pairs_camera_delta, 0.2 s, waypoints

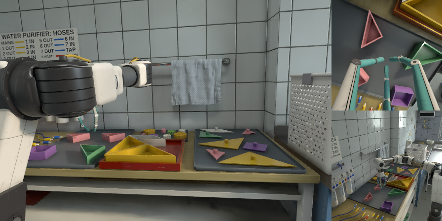R -371 94 1031, 8 99 13, -26 15 -95, 19, tips 0 -16 200, 14 8 200, -14 8 199. Base. Camera 324, -4 -99 -15

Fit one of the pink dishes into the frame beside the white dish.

position x=-44 y=-4 z=+35 rotation rx=-1.0 ry=-26.2 rz=-2.5 grip=-1 thumb thumb_x=+0 thumb_y=+0 thumb_z=+0 index index_x=+1 index_y=+1 index_z=+0 middle middle_x=+0 middle_y=+0 middle_z=+0 | base forward=+0 left=+0 turn_left=+0.0
